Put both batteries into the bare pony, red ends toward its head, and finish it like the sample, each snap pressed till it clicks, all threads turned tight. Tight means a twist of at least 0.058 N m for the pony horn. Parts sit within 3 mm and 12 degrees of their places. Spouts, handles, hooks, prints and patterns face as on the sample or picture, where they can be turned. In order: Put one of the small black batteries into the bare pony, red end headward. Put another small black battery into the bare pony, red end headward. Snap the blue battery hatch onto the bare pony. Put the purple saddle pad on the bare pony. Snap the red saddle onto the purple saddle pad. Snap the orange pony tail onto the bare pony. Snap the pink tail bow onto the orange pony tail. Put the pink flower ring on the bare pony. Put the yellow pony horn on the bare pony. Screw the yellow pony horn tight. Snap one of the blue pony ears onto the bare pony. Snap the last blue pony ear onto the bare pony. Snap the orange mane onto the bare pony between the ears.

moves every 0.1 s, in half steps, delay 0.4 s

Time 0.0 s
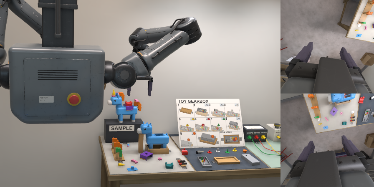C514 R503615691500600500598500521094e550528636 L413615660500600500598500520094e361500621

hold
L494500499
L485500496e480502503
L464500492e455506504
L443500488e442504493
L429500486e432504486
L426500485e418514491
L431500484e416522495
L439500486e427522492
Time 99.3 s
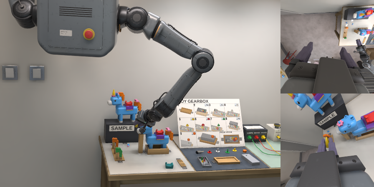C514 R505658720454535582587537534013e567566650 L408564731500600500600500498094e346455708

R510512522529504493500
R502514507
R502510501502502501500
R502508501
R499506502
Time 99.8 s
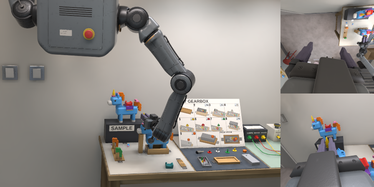C514 R511655731454488588589501546013e545590649 L408564731500600500600500498094e346455708

hold
R500502500
hold
hold
hold
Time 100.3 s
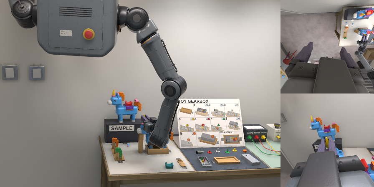C514 R511657732455486588589500545013e541592649 L408564731500600500600500498094e346455708

hold
R500504500
R500508500
R499510502
R499510502
R500510500
R501510498
hold
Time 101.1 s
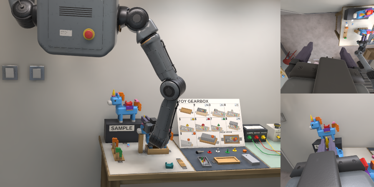C514 R511658732455486588589500546013e539594649 L408564731500600500600500498094e346455708

R500504500498500499500
R501504498
hold
R501504498498500499510
R501504498498500499508
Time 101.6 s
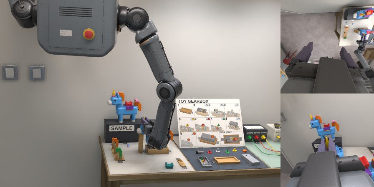C514 R511659732455486588589500546013e537595649 L408564731500600500600500498094e346455708

hold
hold
hold
R501490498
R502478494
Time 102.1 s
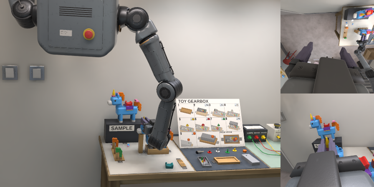C514 R511660732455486588589500546023e537595649 L408564731500600500600500498094e346456708

R505470491
R505466491501500498500
R504462498502500488500
R502462504503502474500
R500466516505504447500
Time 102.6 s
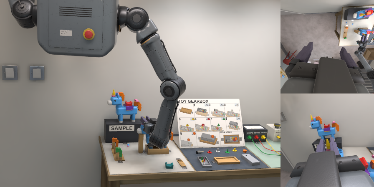C514 R512656731455487588589500546021e543591648 L408564731500600500600500498094e346455708

R496470520508502423500
R498472524508496407500
R495474525510492401500
R492474528510484401500
R492476528509476400500
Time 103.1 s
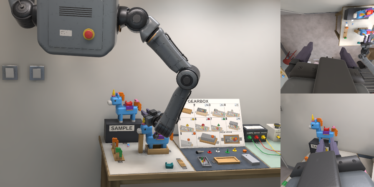C514 R512646734454504589580458543021e561575653 L408564731500600500600500498094e346455708

R494474529507470401500
R492474525508464404500
R493472520506458409500
R496472515504452412500
R501486496503446413500
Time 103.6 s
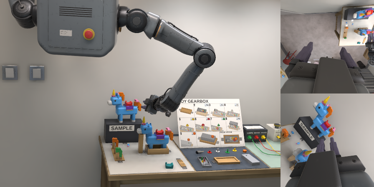C514 R510639741458540581503411545021e575552661 L408564731500600500600500498094e346455708

R504504477500440416500
R504518467498436422500
R505524473497430426500
R505528475493426431500
R504530477489422436500
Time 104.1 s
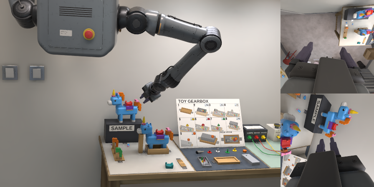C514 R510635741466567566426438526021e579536664 L408564731500600500600500498094e346455708

R501532480487420442500
R503534484485416446500
R502536486483412452500
R503538487479410456500e473552563
R502538491476410464500
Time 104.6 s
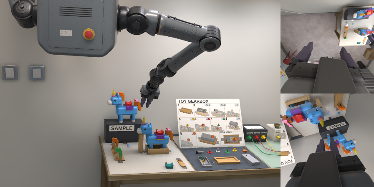C514 R511644734481591537410499456021e578539668 L408564731500600500600500498094e346455708

R501538493473412470500
R501538493475426477500
R498538496480446486500
R500532497488470492500
R500522497
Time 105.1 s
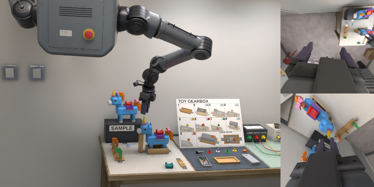C514 R512654732496600508476507403021e571553684 L408564731500600500600500498094e346455708

R501512498
R500506500500500500500
hold
hold
hold
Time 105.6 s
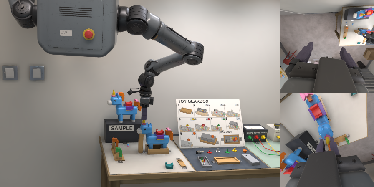C514 R512660731500600500495500400021e565559691 L408564731500600500600500498094e346456708

R500508500
R500514500
R498514499
R500508500499500502495
hold
R502500501500500500500
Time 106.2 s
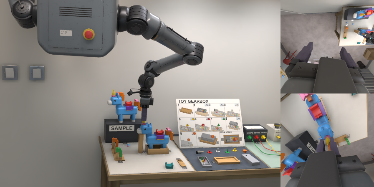C514 R512661731500600500495500400021e565559691 L408564731500600500600500498094e346456708

R500500500
hold
R500500500500500500495
hold
R500500500500500500495
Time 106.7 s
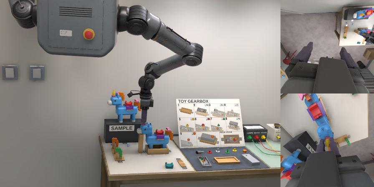C514 R512662731500600500495500400019e565560691 L408564731500600500600500498094e346456708

R500500500500504500500
R500500500500524500500
R500500500500550500500
R500500500500580500500
R500500500498602499500
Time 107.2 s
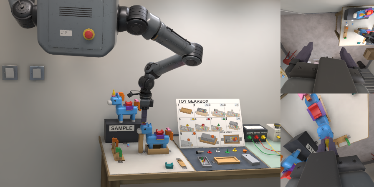C514 R512662731500600500495500400014e565560691 L408564731500600500600500498094e346456708

R500500500498612499500
R500500500500614500500
R498502499500614500500
R500500500500614500500
R500500500500614500500
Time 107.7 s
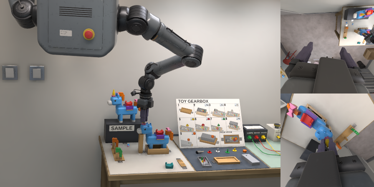C514 R512663731500600500433500426014e564562689 L408564731500600500600500498094e346456708

R500502500500614500500
R500502500498614499500
R500500500498614499500
R501500498500614500500
R501500498500614500500
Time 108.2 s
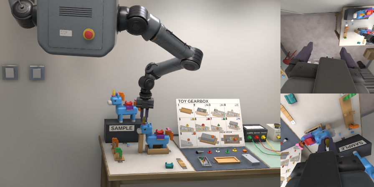C514 R512663731500600500406500534014e563566686 L408564731500600500600500498094e346456708

R500500500500614500500
R499502502498616499500
R500502500498614499500
R500500500500614500500
R498500499500614500500
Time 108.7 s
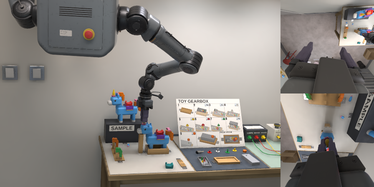C514 R512663731500600500475500597014e562569682 L408564731500600500600500498094e346456708

R498500499500614500500
R500500500500616500500e500500500
R500500500500616500500e502494504
R502500501499614502500
R500502500500610500500e500498503
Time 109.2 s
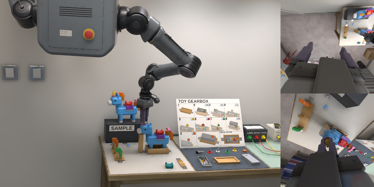C514 R512663731500600500581500559014e560574679 L408564731500600500600500498094e346456708

R500502500500590500500
R501500498500566500500
R500500497500536500500
R500500500
hold
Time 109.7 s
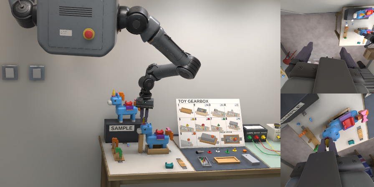C514 R512663731500600500593500463014e560573680 L408564731500600500600500498094e346455708

hold
hold
R500500500500500500510
R500500500500500500505
hold
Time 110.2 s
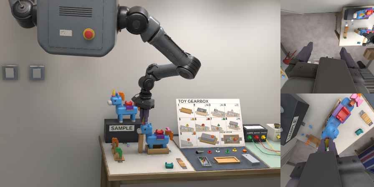C514 R512663731500600500586500449014e560574679 L408564731500600500600500498094e346455708

hold
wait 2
R500500500500488500500
R500500500500466500500
R500500500500440500500
R500500500500414500500
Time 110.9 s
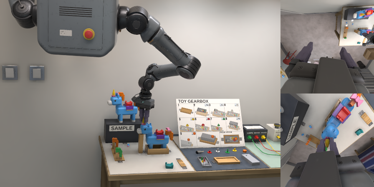C514 R512663731500600500586500450019e560574679 L408564731500600500600500498094e346455708

R500500500500400500500
R502500501500394500500
R500500500500394500500
R500500500500394500500
R500500500500392500500
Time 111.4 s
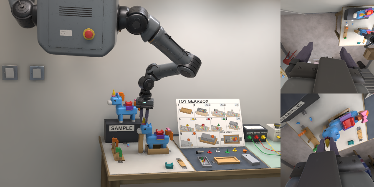C514 R512663731500600500598500519019e561571681 L408564731500600500600500498094e346455708

R500500500500394500500
R500500500500394500500
R500500500500394500500
R500500500500394500500
R500500500500394500500e506482515
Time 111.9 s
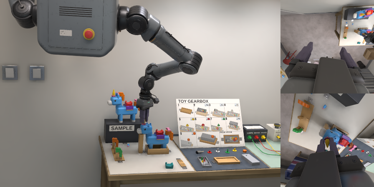C514 R512663731500600500545500589019e562568684 L408564731500600500600500498094e346455708

R500500500500394500500
R502498501500394500500
R498500499499394502500
R500500500499394502500
R500500500500392500500
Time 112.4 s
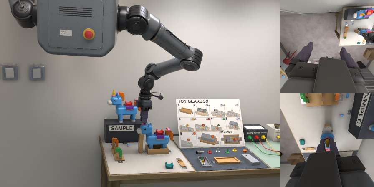C514 R512663731501600500449500586019e564564687 L408564731500600500600500498094e346455708

R500500500502394501500
R500500500502406501500
R500498500500426500500
R500500500500454500495
R499500502500480500500
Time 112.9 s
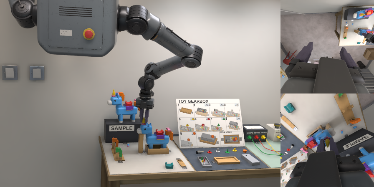C514 R512663731500600500400500503019e564561690 L408564731500600500600500498094e346455708

hold
hold
R500500500500502500495
hold
hold
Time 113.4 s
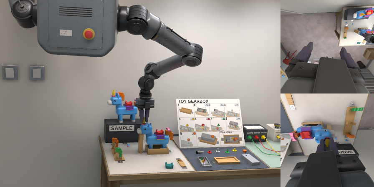C514 R512663731500600500406500465015e564560691 L408564731500600500600500498094e346455708

hold
R500500500500512500500
R500500500500532500500
R500500500500560500500
R500500500500586500500
R500500500500600500500
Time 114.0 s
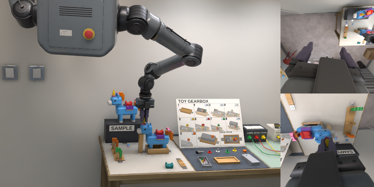C514 R512663731500600500406500467014e564560691 L408564731500600500600500498094e346455708

R500500500500606500500
R500500500500606500500
R500500500500606500500
R500500500500606500500
R500500500500608500500e498506496
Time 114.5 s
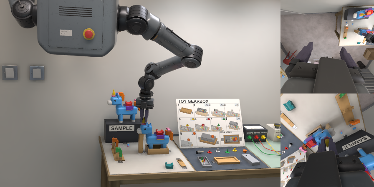C514 R512663731500600500411500546014e564563688 L408564731500600500600500498094e346455708

R500500500500606500500
R500500500500606500500
R498502499500606500500
R500500500500606500500
R500500500499606502500
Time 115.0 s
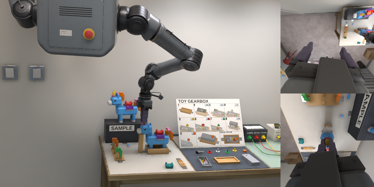C514 R512663731500600500492500600014e563565686 L408564731500600500600500498094e346455708

R500500500500606500500
R500502500500606500500
R500500500500608500500
R500500500500606500500
R500500500500606500500
